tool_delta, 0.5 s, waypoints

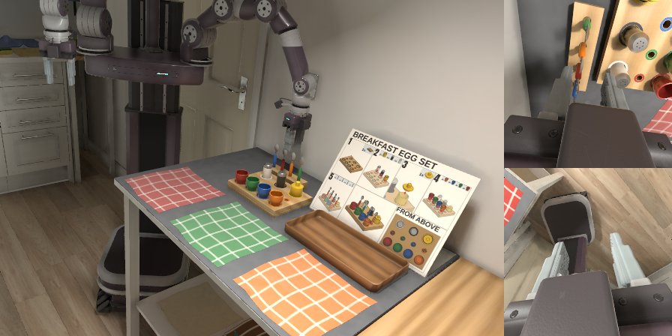R -570 357 1298, 1 100 0, -100 1 -6, 55. L 206 523 1368, -2 100 0, -76 -1 -65, 38. Base. Camera 1474, 5 42 91, 99 -11 0

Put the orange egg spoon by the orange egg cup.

R500500500 L503491546501501500497 B500500500
